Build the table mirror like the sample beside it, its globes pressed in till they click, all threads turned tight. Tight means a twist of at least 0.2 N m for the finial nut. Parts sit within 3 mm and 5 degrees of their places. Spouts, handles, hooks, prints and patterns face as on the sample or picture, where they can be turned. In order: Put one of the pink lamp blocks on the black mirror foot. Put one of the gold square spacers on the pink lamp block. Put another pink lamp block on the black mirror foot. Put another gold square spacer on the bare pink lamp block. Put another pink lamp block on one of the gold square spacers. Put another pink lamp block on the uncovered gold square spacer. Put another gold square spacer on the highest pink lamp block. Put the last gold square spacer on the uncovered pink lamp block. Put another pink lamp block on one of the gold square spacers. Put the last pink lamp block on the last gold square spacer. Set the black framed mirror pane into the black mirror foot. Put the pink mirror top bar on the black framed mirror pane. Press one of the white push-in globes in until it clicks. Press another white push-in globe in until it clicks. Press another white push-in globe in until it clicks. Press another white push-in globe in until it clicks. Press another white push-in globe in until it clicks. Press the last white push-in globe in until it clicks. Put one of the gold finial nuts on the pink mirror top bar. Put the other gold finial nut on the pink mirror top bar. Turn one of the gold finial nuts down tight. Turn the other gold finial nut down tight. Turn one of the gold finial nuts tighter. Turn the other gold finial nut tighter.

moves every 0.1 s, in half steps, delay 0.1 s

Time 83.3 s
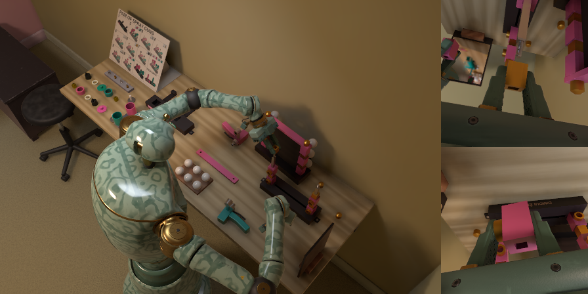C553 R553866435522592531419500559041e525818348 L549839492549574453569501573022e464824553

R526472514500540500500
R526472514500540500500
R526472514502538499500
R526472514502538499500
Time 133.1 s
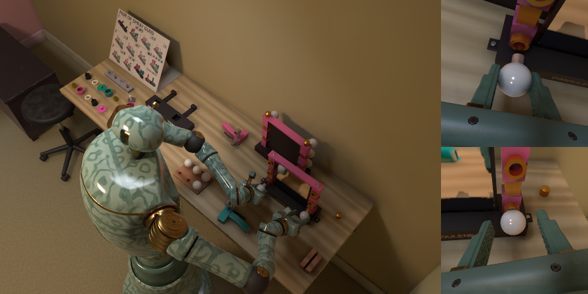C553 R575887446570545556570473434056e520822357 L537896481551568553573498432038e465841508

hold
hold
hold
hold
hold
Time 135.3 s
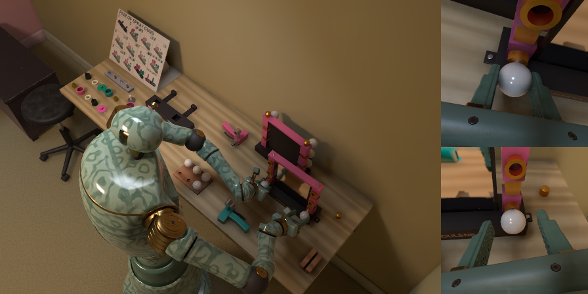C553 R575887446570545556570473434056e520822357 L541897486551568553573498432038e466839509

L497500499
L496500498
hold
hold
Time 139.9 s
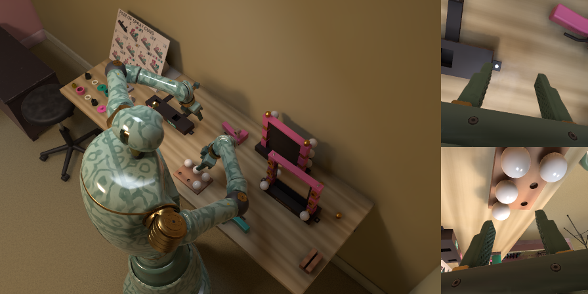C553 R467884509445582516470499405053e507830429 L463874570519597517573497432056e384800571

R480544513511516517500
R492526505505510508500
R498508501
hold
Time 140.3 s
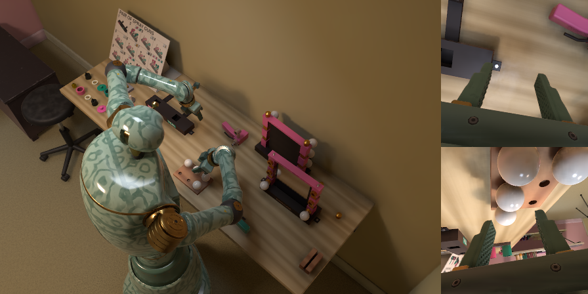C553 R463891512439575527460501408053e502840426 L463874570519597517573497432056e384800571

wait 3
L501500497
hold
L501498497
hold
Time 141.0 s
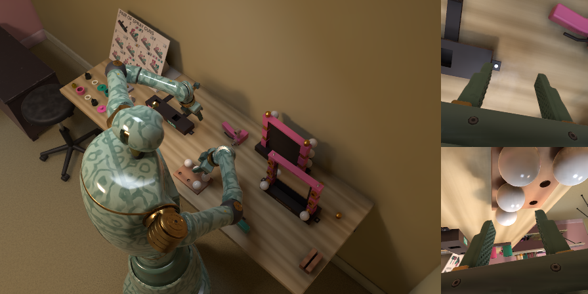C553 R463891512439575527460501408053e502840425 L463875570519597517573497432056e384801571

hold
R496512500501500502500
R494526502
R490538504
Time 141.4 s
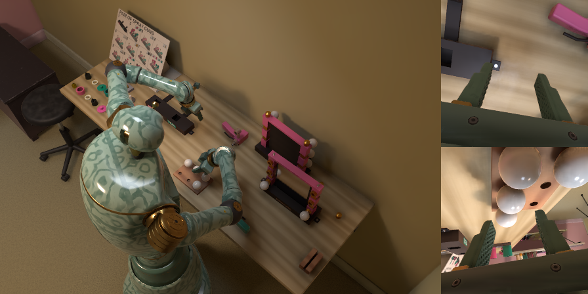C553 R463893512439574527460501408053e501840425 L463874570519597517573497432056e384801571

R490542504
R492538503
R494530502
R497516499
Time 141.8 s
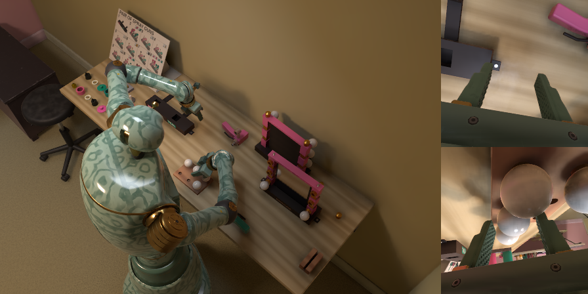C553 R461901513439574527461501408053e496843427 L463874570519597517573497432056e384801571

hold
hold
R500500500500500500460
R500500500500500500460
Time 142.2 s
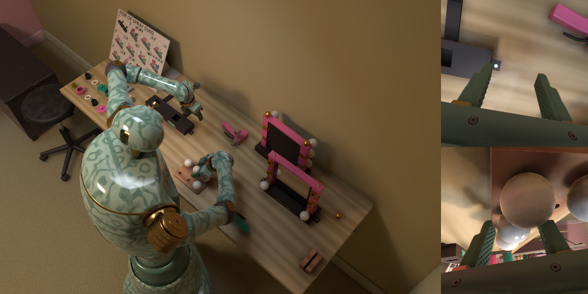C553 R461902513439574527460501408048e495844427 L463874570519597517573497432056e384801571

R499498498500500500461
hold
R500496500
R502484499
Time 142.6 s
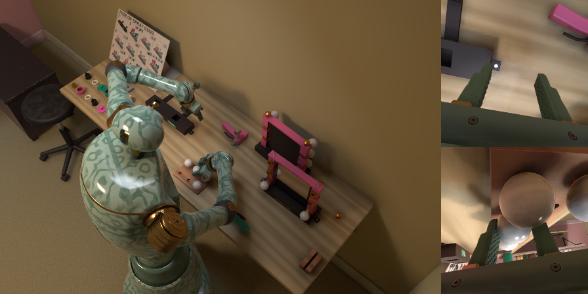C553 R461902513439574527460501408038e495844427 L463874570519597517573497432056e384801571

R503466498498498497500
R513450487496492490500e537468498
R524440478495486484500 L501500497499502503500
R541444464492482479500 L503502479496506505500
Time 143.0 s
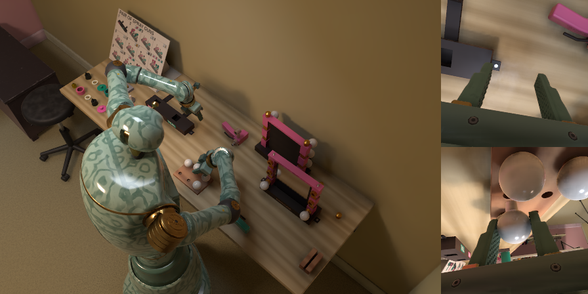C553 R463895511442578524463501407038e499841427 L463874570519597517573497432056e384801571

R556452455491478475500 L508504457491512508500
R565462446492476472500 L513506435489518512500
R571470443492476472500 L516510421486524516500
R577478442493476471500 L516512414486526519500
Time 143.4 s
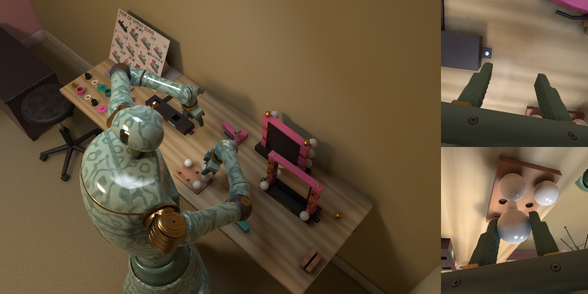C553 R474885502454588512478502402038e510831425 L465876560514599509566498425056e388804572

R577482442495474470500 L517512411485528521500
R577482442495474470500 L516512409486528523500
R579484442497476469500 L514512410486526523497
R581488444498476468500 L513512413488526522500
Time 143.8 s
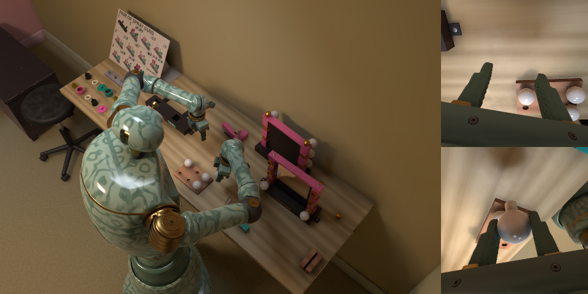C553 R490881490473596503496501400038e518822418 L468878541499600498550499413055e401814571

R579490445500476469500 L515514415491526523500
R579488445500476469500 L515516415492528524500
R582490446502476470500 L513516416492528524500
R583492447505476471500 L511518417492526524500
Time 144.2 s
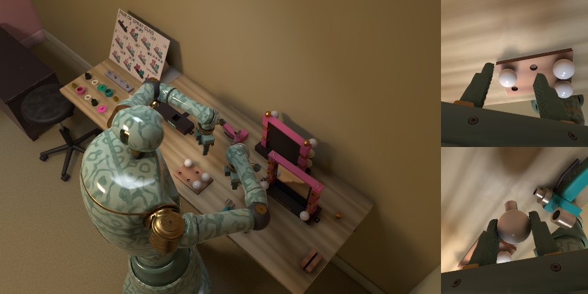C553 R507879479495600500513501401038e524817409 L471882524481598493532500405053e418823567

R581492448507478470500 L511522417494526525500
R579490450507478470500 L510528423496526524500
R580492451507478470500 L508532431495526522500
R581494453510476470500 L504532447496522519500
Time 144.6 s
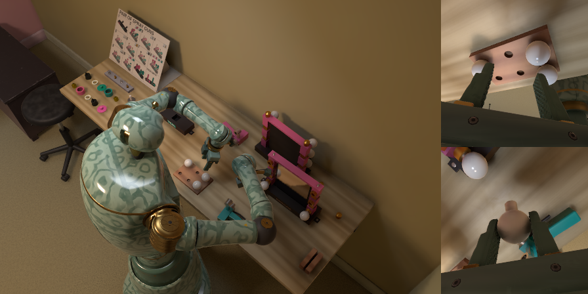C553 R525877468516598506530501405038e528815395 L473887507462593495513500401053e437828558

R580494454511476472500 L500528462498516515500
R578494455512478474500 L499516479500508507500
R579496457513478473500
R580496458515476471500
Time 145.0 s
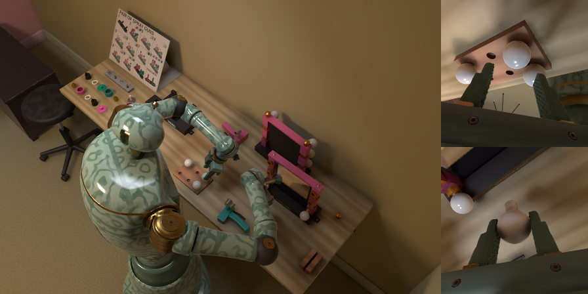C553 R542876458534592518546501411038e528816379 L474892500454589498503500400053e446832550

R580496458516476473500 L498500501500500500500
R582498462517476475500
R583500466520478475500
R582504472520478475500
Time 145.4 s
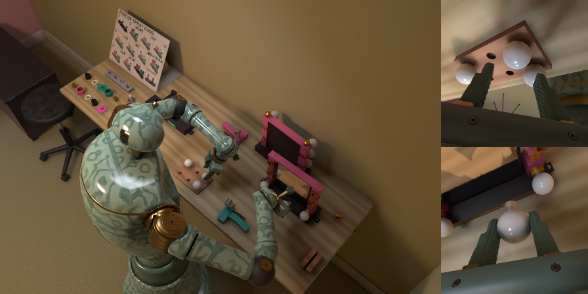C553 R559876450546582535561500420038e524817362 L474892500454589498503500400053e446832550

R580504480519478478500
R567506490517480482500
R551506498515486486500
R529506501509492492500
